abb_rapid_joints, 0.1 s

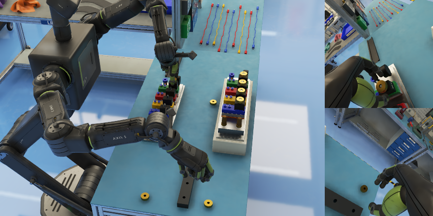R joints 99 62 -86 70 84 -66 10, 598 -453 133, 1 0 -100, 100 -1 1, 41, tips 15 19 124, 24 74 125, 6 75 125, -10 40 66, -22 39 59. L joints 123 6 -118 91 115 -105 165, 431 82 113, 0 1 -100, 6 -100 -1, 39, tips 15 -20 125, 24 -74 125, 6 -74 125, -10 -40 66, -22 -39 60. Torso joints 336. Base. Camera 722 -1368 1122, -18 77 -62, 98 21 -3
T_ROB_R: MoveAbsJ [99.5,61.9,-86.0,70.5,84.1,-66.1,9.7], vmax, fine, tool0;
T_ROB_R: g_MoveTo 40.8;
T_ROB_R: Set_thumb [14.8,18.6,123.9];
T_ROB_R: Set_index [23.6,74.3,125.1];
T_ROB_R: Set_middle [5.8,74.7,125.1];
T_ROB_R: Set_ring [-9.9,39.7,66.1];
T_ROB_R: Set_little [-21.6,38.7,59.2];
T_ROB_L: MoveAbsJ [123.3,5.6,-118.0,91.1,114.9,-105.5,164.6], vmax, fine, tool0;
T_ROB_L: g_MoveTo 39.3;
T_ROB_L: Set_thumb [14.9,-19.7,124.6];
T_ROB_L: Set_index [23.9,-73.7,125.4];
T_ROB_L: Set_middle [6.1,-74.3,125.1];
T_ROB_L: Set_ring [-9.8,-40.0,65.9];
T_ROB_L: Set_little [-21.6,-38.7,59.7];
Set_torso [336.1];
Set_base [0.0,0.0,0.0];

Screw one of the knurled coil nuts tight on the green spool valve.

T_ROB_R: MoveAbsJ [99.5,61.9,-86.0,70.3,84.2,-66.1,9.6], vmax, fine, tool0;
T_ROB_R: g_MoveTo 40.6;
T_ROB_R: Set_thumb [14.9,18.8,123.9];
T_ROB_R: Set_index [23.6,73.7,125.1];
T_ROB_R: Set_middle [5.6,74.4,125.0];
T_ROB_R: Set_ring [-10.0,39.7,66.1];
T_ROB_R: Set_little [-21.4,38.6,59.2];
T_ROB_L: MoveAbsJ [123.4,5.2,-118.1,91.0,114.8,-105.6,165.0], vmax, fine, tool0;
T_ROB_L: g_MoveTo 32.9;
T_ROB_L: Set_thumb [14.9,-25.7,124.6];
T_ROB_L: Set_index [23.9,-67.7,125.4];
T_ROB_L: Set_middle [6.1,-68.3,125.1];
T_ROB_L: Set_ring [-9.8,-40.0,65.8];
T_ROB_L: Set_little [-21.4,-38.6,59.7];
Set_base [-0.2,-0.2,0.0];
